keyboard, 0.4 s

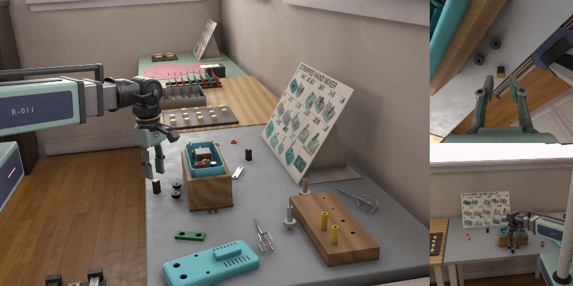R -195 492 1085, 0 100 0, -62 0 -79, 32. Base. Camera 562, -2 36 93, 100 5 0

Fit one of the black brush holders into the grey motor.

> f7
